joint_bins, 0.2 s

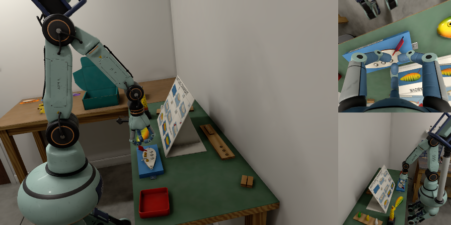R joints -8 -2 141 0 32 -32, 266 44 70, 1 3 -100, 78 63 2, 16, tips 0 -17 132, 14 8 132, -14 8 132. Torso joints 242. Base. Camera 238 -937 625, 15 91 -40, 97 -21 -10

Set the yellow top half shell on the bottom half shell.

140 126 124 128 134 117 29 128 128 128 128 128 128 128 128 128 128 128 128 128
